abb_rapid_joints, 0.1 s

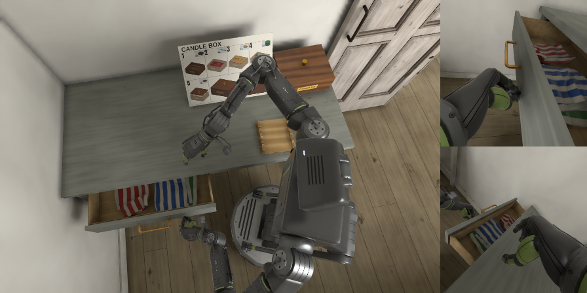R joints 91 49 -86 122 70 -57 36, 449 -74 980, 7 7 -100, 72 69 10, 39, tips 15 10 125, 15 85 126, 6 44 75, -10 40 67, -22 39 59. L joints 33 47 -80 108 -13 -54 147, 455 138 700, 37 -59 -72, -79 -61 9, 0, tips 16 -42 124, 24 -51 126, 6 -50 125, -10 -41 60, -21 -40 55. Torso joints 380. Base. Camera 242 251 2052, 11 -35 -93, -97 -25 -2
T_ROB_R: MoveAbsJ [90.8,48.7,-85.5,121.6,69.9,-57.5,35.6], vmax, fine, tool0;
T_ROB_R: g_MoveTo 39.5;
T_ROB_R: Set_thumb [15.2,9.6,124.7];
T_ROB_R: Set_index [14.8,84.6,125.9];
T_ROB_R: Set_middle [6.1,43.6,74.7];
T_ROB_R: Set_ring [-9.7,40.1,66.5];
T_ROB_R: Set_little [-21.6,38.9,59.1];
T_ROB_L: MoveAbsJ [32.6,47.5,-80.2,108.2,-12.7,-53.8,147.2], vmax, fine, tool0;
T_ROB_L: g_MoveTo 0.0;
T_ROB_L: Set_thumb [15.5,-42.0,123.6];
T_ROB_L: Set_index [24.0,-50.7,125.6];
T_ROB_L: Set_middle [6.1,-49.8,125.1];
T_ROB_L: Set_ring [-10.4,-41.5,60.4];
T_ROB_L: Set_little [-21.5,-40.4,54.8];
Set_torso [380.0];
Set_base [0.0,0.0,0.0];

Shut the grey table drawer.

T_ROB_R: MoveAbsJ [90.8,48.8,-85.5,121.6,69.9,-57.4,35.5], vmax, fine, tool0;
T_ROB_R: g_MoveTo 39.7;
T_ROB_R: Set_thumb [15.2,9.3,124.7];
T_ROB_R: Set_index [14.8,84.8,125.9];
T_ROB_R: Set_middle [6.1,43.6,74.9];
T_ROB_R: Set_ring [-9.7,40.1,66.7];
T_ROB_R: Set_little [-21.4,38.9,59.0];
T_ROB_L: MoveAbsJ [33.6,43.0,-79.8,106.1,-11.5,-55.5,145.4], vmax, fine, tool0;
T_ROB_L: Set_thumb [15.4,-44.8,123.2];
T_ROB_L: Set_index [23.2,-48.6,125.1];
T_ROB_L: Set_middle [6.0,-49.0,124.2];
T_ROB_L: Set_ring [-10.6,-41.8,60.4];
T_ROB_L: Set_little [-21.0,-40.3,54.9];
